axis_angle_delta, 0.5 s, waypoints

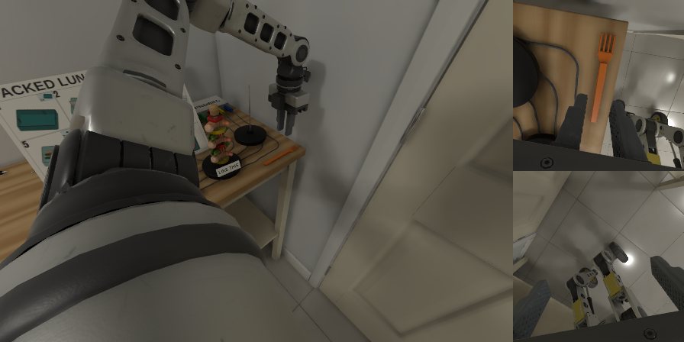R 330 -279 268, 0 0 -100, -50 -87 0, 110. L 433 494 101, 0 0 -100, 10 -100 0, 26. Base. Head 59 43. Camera 83 71 425, 38 63 -68, 86 -51 0

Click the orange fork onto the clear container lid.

right position: 0.0 0.0 0.0
left position: -0.5 -0.4 -8.8; rotation: 0.01 -0.01 1.00 3.9
base: 0.0 0.0 0.0
